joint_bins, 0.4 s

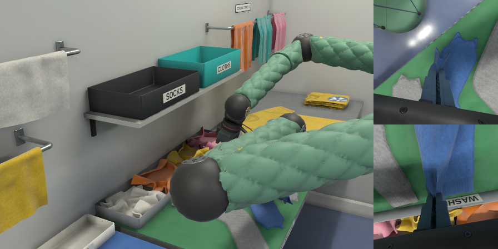R joints 92 33 -108 114 69 -72 85, 718 -39 84, 26 0 -97, -1 100 0, 4. L joints 79 44 -98 141 72 -86 46, 449 96 81, 0 0 -100, 79 62 0, 3. Torso joints 655. Base. Camera 206 1148 684, 46 -82 -34, -88 -48 -1

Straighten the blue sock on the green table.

120 117 127 115 123 132 130 9 122 139 122 123 117 135 113 9 130 128 128 128
